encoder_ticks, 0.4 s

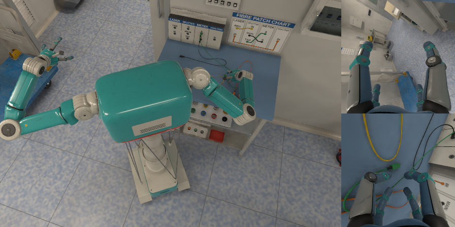R joints -45 40 34 107 75 -46 16, 218 -630 51, 67 -5 -74, 46 -75 47, 39, tips 0 -26 123, 26 0 123, 0 26 123, -26 0 123. L joints -13 83 45 137 89 -58 92, 383 356 428, 80 -37 -47, -54 -79 -30, 126, tips 0 73 123, 73 0 123, 0 -73 123, -73 0 123. Torso joints 543. Base. Camera -652 70 1364, 47 -14 -87, -30 -95 -1
1542,2506,2439,3269,2906,1523,2228,39,0,-26,123,26,0,123,0,26,123,-26,0,123,1904,2992,2556,3610,3061,1393,3090,126,0,73,123,73,0,123,0,-73,123,-73,0,123,543,0,0,2048

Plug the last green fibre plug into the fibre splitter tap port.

1561,2500,2419,3281,2849,1527,2286,39,0,-27,123,26,0,123,0,25,123,-26,0,123,1904,2993,2555,3609,3061,1394,3090,126,0,73,123,73,0,123,0,-73,123,-73,0,123,543,0,0,2048
